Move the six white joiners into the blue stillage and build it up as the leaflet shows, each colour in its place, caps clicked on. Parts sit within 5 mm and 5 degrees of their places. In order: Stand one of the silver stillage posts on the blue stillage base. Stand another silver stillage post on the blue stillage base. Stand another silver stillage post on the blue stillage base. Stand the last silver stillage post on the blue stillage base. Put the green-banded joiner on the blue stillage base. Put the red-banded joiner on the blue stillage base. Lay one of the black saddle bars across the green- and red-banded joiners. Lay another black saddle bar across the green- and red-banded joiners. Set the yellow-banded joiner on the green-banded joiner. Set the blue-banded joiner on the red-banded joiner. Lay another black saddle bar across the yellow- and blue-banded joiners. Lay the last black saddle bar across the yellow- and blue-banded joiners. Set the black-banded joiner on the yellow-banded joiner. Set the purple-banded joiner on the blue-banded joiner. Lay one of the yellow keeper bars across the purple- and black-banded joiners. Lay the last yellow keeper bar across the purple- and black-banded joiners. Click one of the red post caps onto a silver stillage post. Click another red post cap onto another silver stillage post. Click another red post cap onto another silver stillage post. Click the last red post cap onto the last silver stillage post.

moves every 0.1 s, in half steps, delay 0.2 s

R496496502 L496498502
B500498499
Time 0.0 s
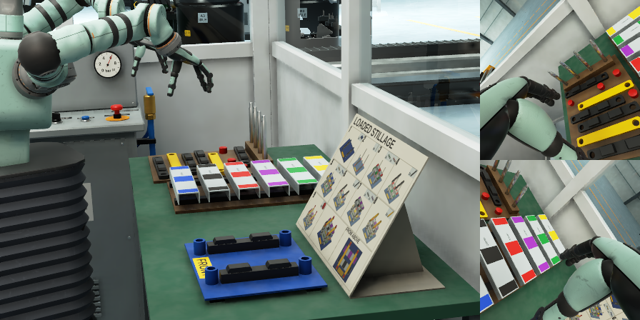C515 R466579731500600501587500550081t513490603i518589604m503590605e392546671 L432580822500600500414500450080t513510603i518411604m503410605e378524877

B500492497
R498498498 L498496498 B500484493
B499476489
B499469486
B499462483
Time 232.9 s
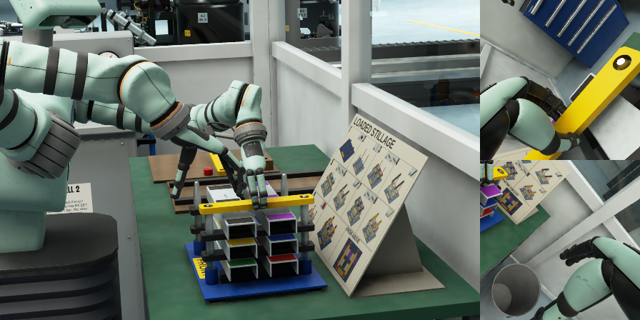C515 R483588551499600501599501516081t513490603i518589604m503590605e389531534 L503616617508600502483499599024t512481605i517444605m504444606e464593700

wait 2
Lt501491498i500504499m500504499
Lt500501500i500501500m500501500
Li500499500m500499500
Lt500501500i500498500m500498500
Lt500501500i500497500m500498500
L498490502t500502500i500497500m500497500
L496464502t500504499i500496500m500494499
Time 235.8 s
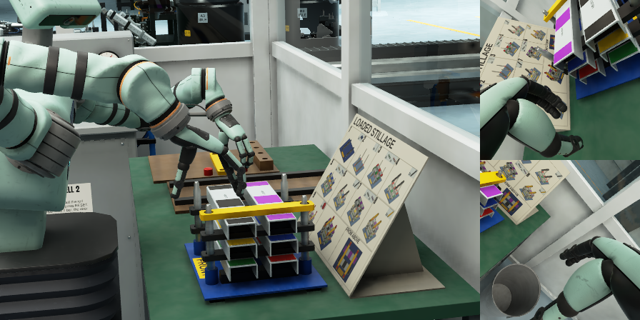C515 R483587551499600501599501516081t513490603i518589604m503590605e389531534 L492618706507599510429498571036t513485605i518437605m503436606e425599771

L486516603502480498500e428494531
L486516603502480498500e430496525
L486516603502480500500e436492519
L487516601504480500500e441490516
L487516601504478500500e447492512
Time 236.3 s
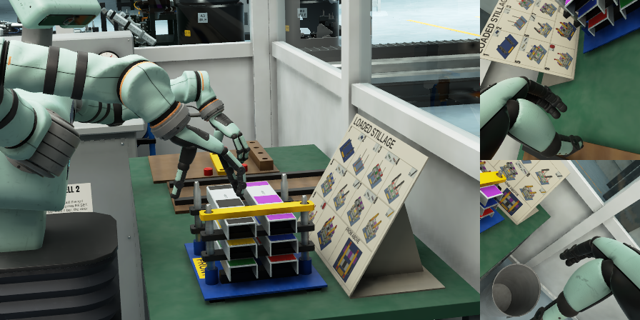C515 R483588551499600501599501516081t513490603i518589604m503590605e389531534 L489623732506599511418499557036t513485605i518437605m503436606e408598779

L486516603502478500500
L486516603502478498500
L487516601502478498500
L487516601502480500500
L487514601502480500500e480508499
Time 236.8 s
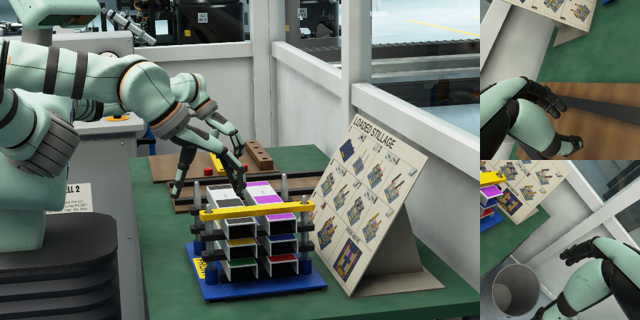C515 R483587551499600501599501516081t513490603i518589604m503590605e389531534 L486629764504599514407499537036t513485605i518437605m503436606e391595782

L489516601504478498500
L489518601504478498500
L487516601502480500500
L487514601502480500500
L489516601502478498500
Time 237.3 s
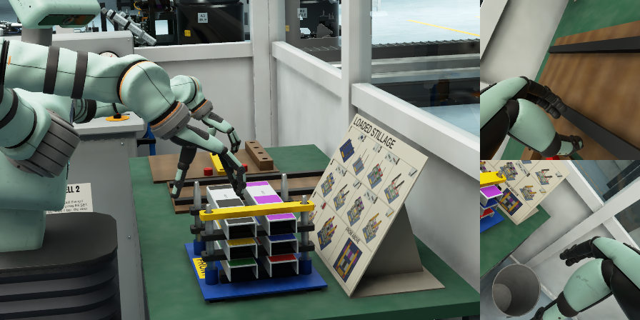C515 R483587551499600501599501516081t513490603i518589604m503590605e389531534 L483633790502599515402499520036t513485605i518437605m503436606e387596782

L489516601502478498500
L487516599504480498500
L489514591504480500500
L490512585502482500500
L490512583502482498500
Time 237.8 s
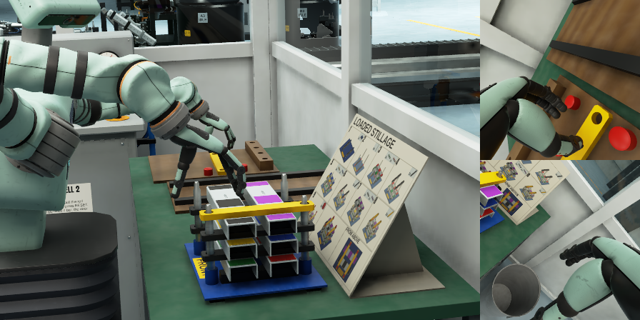C515 R483587551499600500599501516081t513490603i518589604m503590605e389531534 L479639821500599516400500499036t513485605i518437605m503436606e393598781

L492512576504482498500
L497506546
hold
hold
hold
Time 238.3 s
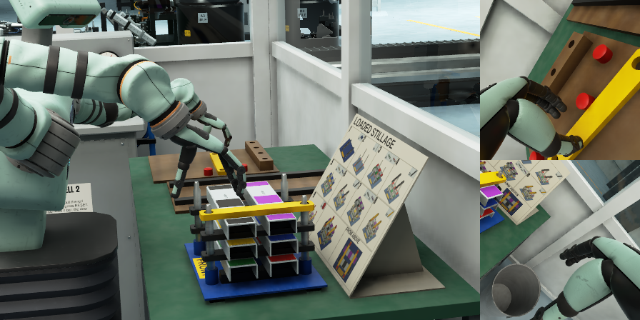C515 R483587551499600500599501516081t513490603i518589604m503590605e389531534 L477642839498599517401500486036t513485605i518437605m503436606e403598780

hold
hold
L500498496
L500496496
L500496496
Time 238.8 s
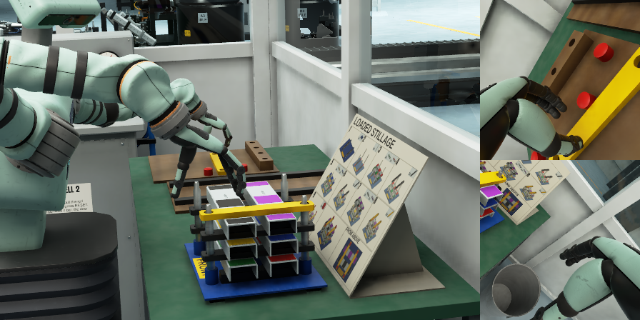C515 R483587551499600500599501516081t513490603i518589604m503590605e389531534 L477642839498598517401500486036t513485605i518437605m503436606e403598780

hold
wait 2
Lt500494500i500505501m500506500
Lt500488500i500510501m500512500
Lt500488500i500512500m500513500
Lt500498499i500503499m500502499
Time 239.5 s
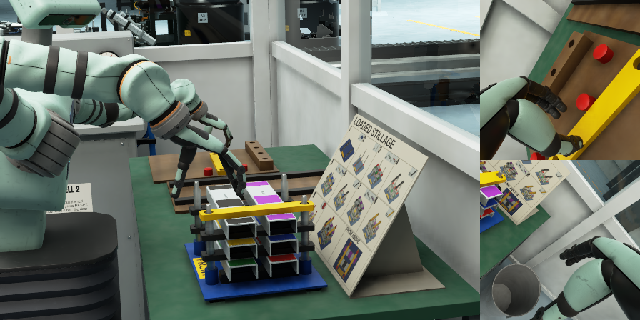C515 R483587551499600500599501516081t513490603i518589604m503590605e389531534 L477642839498598517401500486033t513484605i518438605m503437606e402598780

Lt500492498i500507498m500503499
Lt500496500i500504500m500503500
Lt500498500
Lt500502500i500499500m500501500
Lt500494498i500505498m500503498
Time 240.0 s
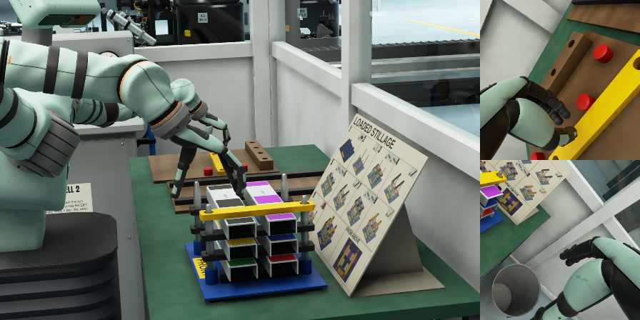C515 R483587551499600500599501516081t513490603i518589604m503590605e389531534 L477642839498598517401500486008t513471604i518450605m503449605e403598780

Lt500499501i501500500m500501500
Lt500498500i500502500m500501500
Lt501493498i499505499m500503499
Lt500501500i500499500m500499500
Li500497501m500499501
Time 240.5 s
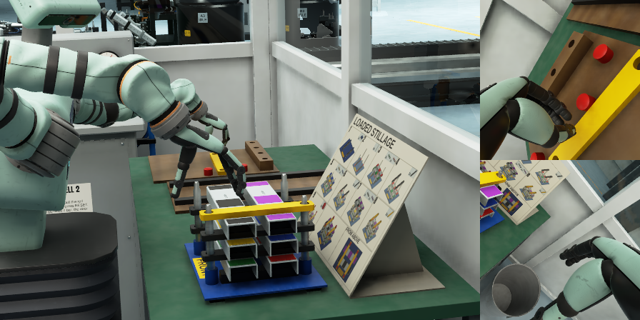C515 R483587551499600500599501516081t513490603i518589604m503590605e389531534 L477642839498598517401500486005t513469604i518453605m503451605e403598780

Lm500498501
hold
hold
L496496500
hold
hold
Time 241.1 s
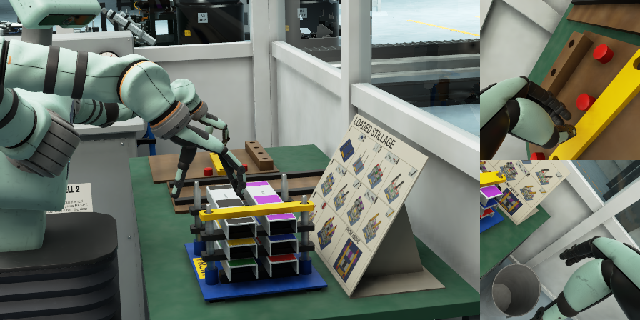C515 R483587551499600500599501516081t513490603i518589604m503590605e389531534 L477642839498598517401500486007t513470604i518451605m503451605e403598780

hold
L498510498
L496526498500498500500
L496528498
L496524498
L496518498
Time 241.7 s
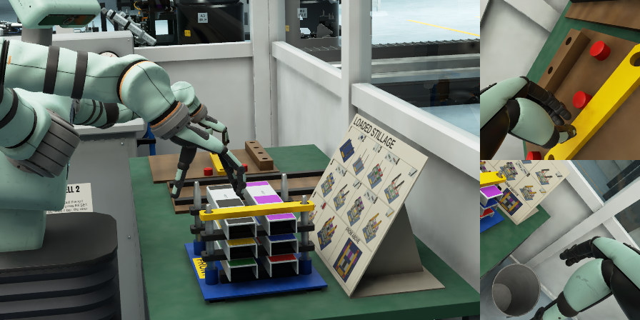C515 R483587551499600500599501516081t513490603i518589604m503590605e389531534 L477645839498598517401500485007t513470604i518451605m503451605e403600779

L496512498
L496506498
L492506499
L482506499
L472506496
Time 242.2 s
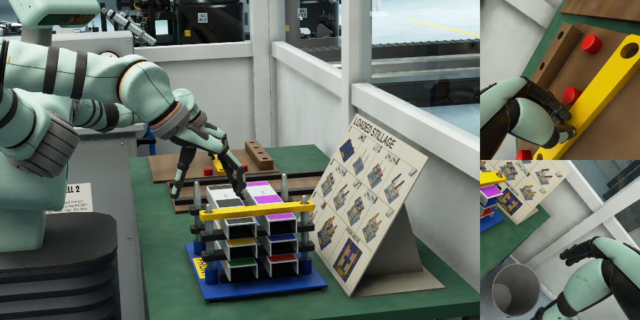C515 R483587551499600501599500516081t513490603i518589604m503590605e389531534 L476649839498598518401501485007t513470604i517451605m503451605e403602779

L468506496
L468506498i501501500
L478500498
L490494499
L498482500
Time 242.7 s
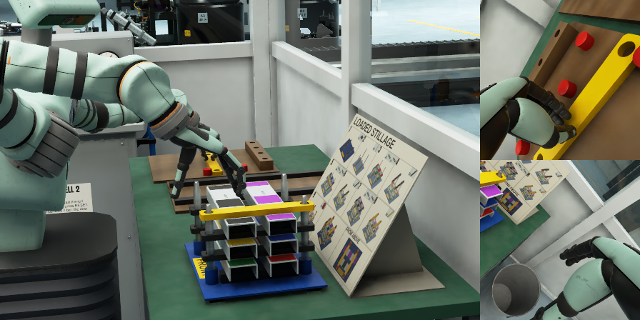C515 R483587551499600501599501516081t513490603i518589604m503590605e389531534 L470649838498598518401501485007t513470604i518451605m503451605e394602780

L500470498
L498476498
hold
Li499500500
hold
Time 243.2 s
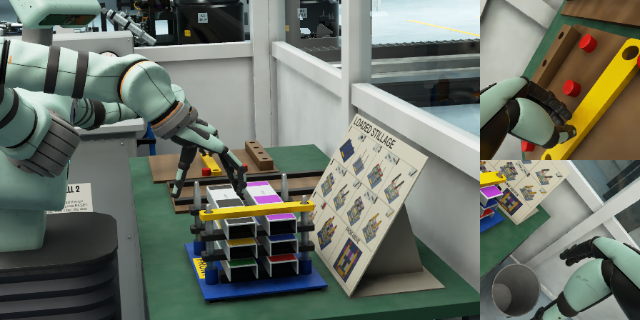C515 R483587551499600500599501516081t513490603i518589604m503590605e389531534 L470646838498598517401500485007t513471604i518451605m503451605e393600781

hold
L498496498
L500492496494498500500t500506500i500494500m500494500
L505486490486496497500t500512500i500488500m500488500
L507482486480494497500t500514500i500486500m500487500
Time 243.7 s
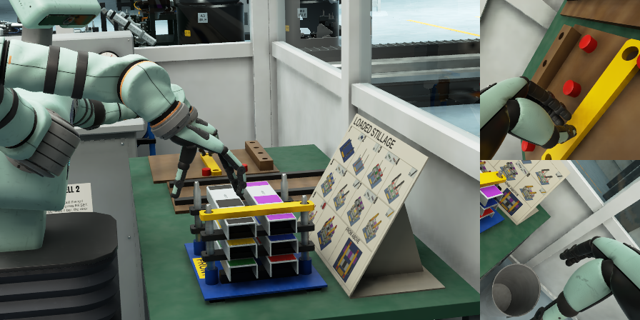C515 R483587551499600500599501516081t513490603i518589604m503590605e389531534 L470646838498599517401500485007t513471604i517451605m503450605e393600781

L509482487478494496500m500491500
L507484490482496497500
hold
hold
L498496498
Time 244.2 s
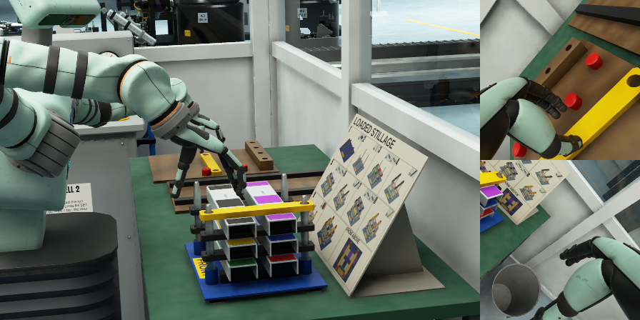C515 R483587551499600500599501516081t513490603i518589604m503590605e389531534 L472642835500600500402500481035t513485604i517437605m503437605e397599781

hold
L498510498
L498532498
L498542498500498500500
L500538498
L498526498500500500500
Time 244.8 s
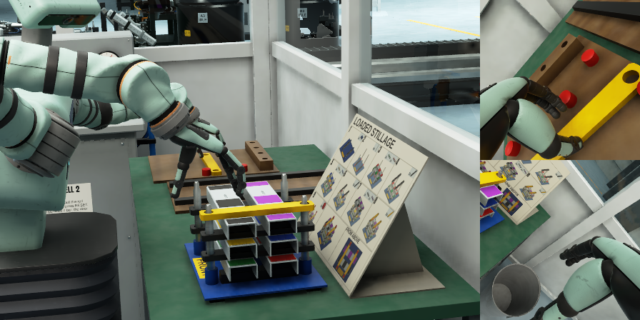C515 R483587551499600500599501516081t513490603i518589604m503590605e389531534 L472647834500600500402500481036t513485604i517436605m503436605e398600780

L498510498
hold
hold
Lt500497500i500503500m500503500
L500496500t500495500i500505500m500505500
Li500505500m500505500
